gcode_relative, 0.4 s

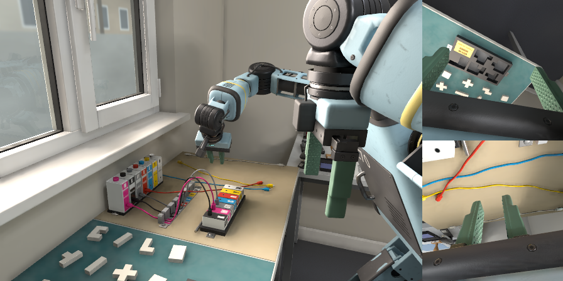R 507 -272 123, -9 -50 -86, 98 -17 0, 26. L 331 350 340, 1 0 -100, 0 100 0, 110. Base. Camera 453 742 526, 7 -95 -31, -100 -8 1

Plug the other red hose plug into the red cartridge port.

T1 G91 G1 X-75.9 Y-32.0 Z-20.0 A-0.8 B-0.2 C-31.4 S26.4
